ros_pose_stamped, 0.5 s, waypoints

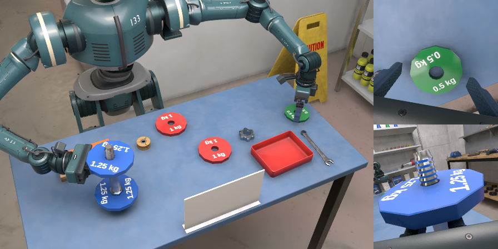R 490 -152 168, 50 87 0, 87 -50 2, 27. L 387 576 33, 0 0 -100, -76 65 0, 110. Base. Camera 1267 -283 1056, -66 30 -69, 42 91 0
right_pose: {position: {x: 0.4905, y: -0.1516, z: 0.1678}, orientation: {x: -0.607, y: -0.359, z: -0.617, w: 0.349}}
right_gripper: {position: 0.0266}
left_pose: {position: {x: 0.3869, y: 0.5763, z: 0.0328}, orientation: {x: 0.420, y: -0.907, z: -0.002, w: 0.001}}
left_gripper: {position: 0.1100}
base: {forward: 0.0000, left: 0.0000, turn_left: 0.000}

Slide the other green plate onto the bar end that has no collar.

right_pose: {position: {x: 0.4902, y: -0.1515, z: 0.1669}, orientation: {x: -0.608, y: -0.359, z: -0.615, w: 0.350}}
right_gripper: {position: 0.0078}
left_pose: {position: {x: 0.3869, y: 0.5777, z: 0.0125}, orientation: {x: 0.416, y: -0.909, z: -0.002, w: 0.001}}
